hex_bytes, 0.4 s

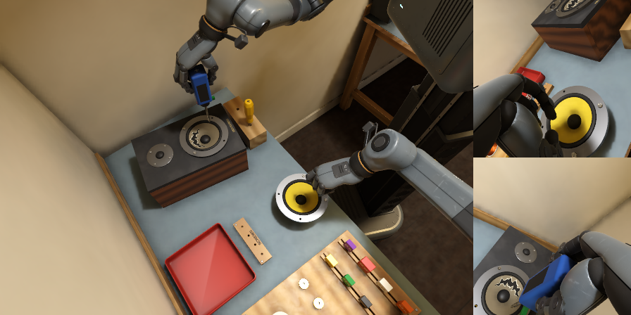R -142 567 534, 0 100 1, -95 1 -30, 36, tips 17 23 123, 26 75 125, 6 76 125, -14 68 121. L 178 769 324, -1 100 -1, 99 1 12, 4, tips 17 -32 107, 25 -61 109, 6 -44 75, -13 -41 67. Base. Camera 928, -7 87 48, 100 9 0

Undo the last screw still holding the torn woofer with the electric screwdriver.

ACDB0A81B7F1802979C64800800800800800800800800800800800800800800800800800800F43800800800800800800800800800800800800800800800
